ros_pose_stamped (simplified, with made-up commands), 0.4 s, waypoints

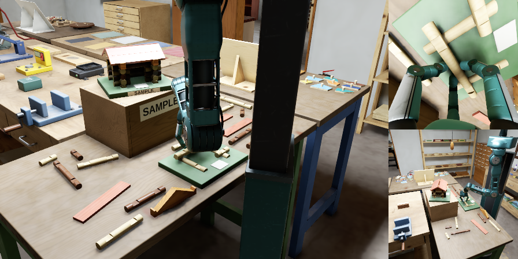R 153 -235 48, -8 6 -99, -3 100 6, 25, tips 0 -19 151, 21 12 152, -17 10 151. Base. Camera -126 832 648, 22 -87 -44, -97 -25 1
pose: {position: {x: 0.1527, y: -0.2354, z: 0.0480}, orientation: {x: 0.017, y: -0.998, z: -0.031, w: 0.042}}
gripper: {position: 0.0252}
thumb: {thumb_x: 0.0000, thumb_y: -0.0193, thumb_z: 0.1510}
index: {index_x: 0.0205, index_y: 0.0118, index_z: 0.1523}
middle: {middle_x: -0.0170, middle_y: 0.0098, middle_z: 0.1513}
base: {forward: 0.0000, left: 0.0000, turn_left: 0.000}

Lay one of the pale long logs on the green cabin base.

pose: {position: {x: 0.1536, y: -0.2360, z: 0.0418}, orientation: {x: 0.017, y: -0.998, z: -0.025, w: 0.047}}
gripper: {position: 0.0101}
thumb: {thumb_x: 0.0000, thumb_y: -0.0183, thumb_z: 0.1507}
index: {index_x: 0.0145, index_y: 0.0088, index_z: 0.1503}
middle: {middle_x: -0.0146, middle_y: 0.0084, middle_z: 0.1506}
base: {forward: -0.0002, left: 0.0000, turn_left: 0.000}
